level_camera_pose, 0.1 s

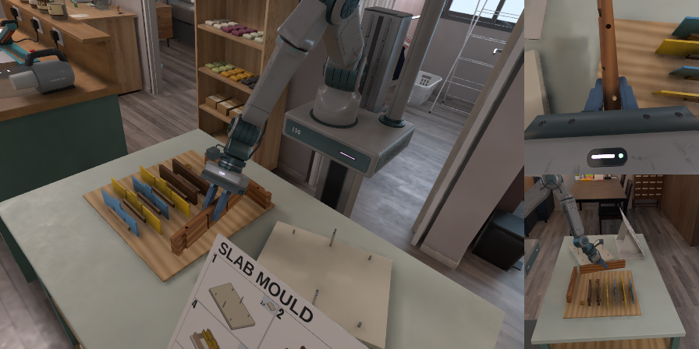R -77 572 605, -32 80 -51, -85 0 52, 22. Base. Camera 1454, 5 59 81, 100 -9 0
R481643401468580449415500552022 B500500500

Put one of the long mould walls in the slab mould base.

R483633399472580446411500546001
